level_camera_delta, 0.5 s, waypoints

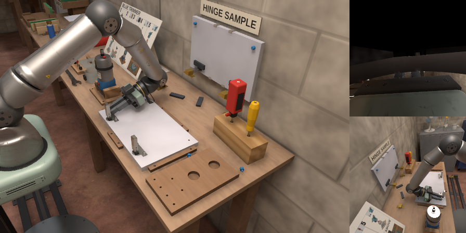R -234 586 855, -78 35 -52, 56 0 -83, 15. Camera 624, 1 58 81, 100 -1 0

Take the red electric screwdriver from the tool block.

R524476502503494496500
